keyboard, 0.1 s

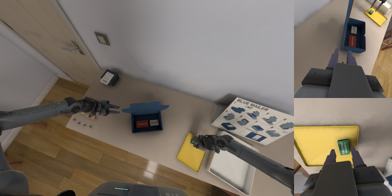R 386 913 -17, 0 100 0, 37 0 93, 50. L -213 763 204, 73 68 5, 10 -4 -99, 29. Base. Head 5 69. Camera 1840, 0 93 36, 100 0 0

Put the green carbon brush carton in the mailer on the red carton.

R> d1 f1
